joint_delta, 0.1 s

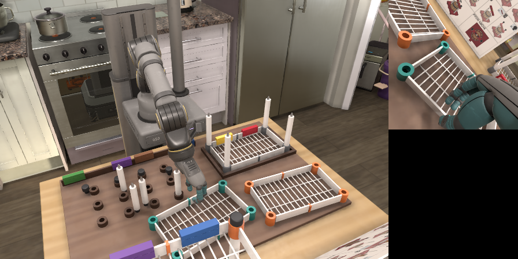R joints 22 40 17 67 -4 52 -18, 603 -79 57, -23 -3 -97, 96 14 -24, 18, tips 13 25 105, 20 56 105, 5 56 105. Torso joints 473. Base. Camera 1136 -308 663, -75 33 -57, 43 90 -3

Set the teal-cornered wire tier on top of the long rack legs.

R500511498523499466498491t500505500i500495500m500496500 B500500500
